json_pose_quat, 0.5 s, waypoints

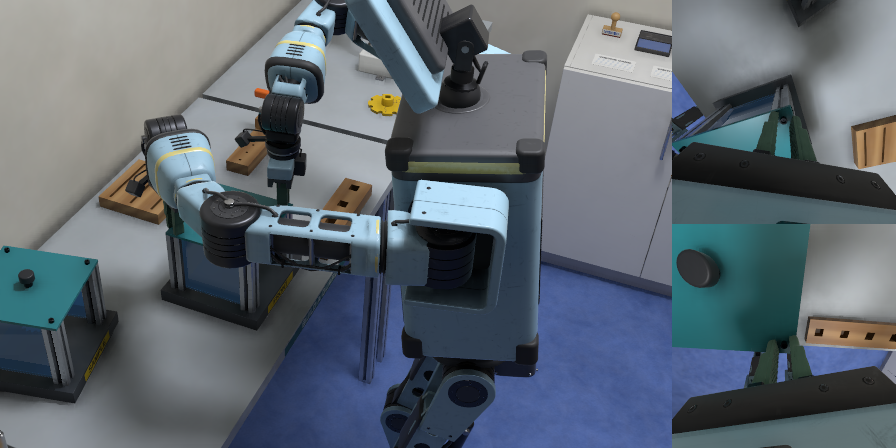R 342 -97 186, 0 0 -100, 9 -100 0, 17. L 531 25 186, 0 0 -100, 72 -69 0, 17. Base. Camera -10 1374 1325, 13 -77 -62, -98 -19 3
{"right": {"position": [0.342, -0.097, 0.186], "rotation": [0.000, 0.999, 0.047, -0.001], "gripper": 0.017}, "left": {"position": [0.531, 0.025, 0.186], "rotation": [0.001, -0.919, -0.394, 0.000], "gripper": 0.017}, "base": [0.000, 0.000, 0.000]}

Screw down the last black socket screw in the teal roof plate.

{"right": {"position": [0.343, -0.097, 0.187], "rotation": [0.000, 0.846, 0.534, 0.000]}, "left": {"position": [0.532, 0.026, 0.185], "rotation": [0.001, -0.569, -0.822, 0.000]}}
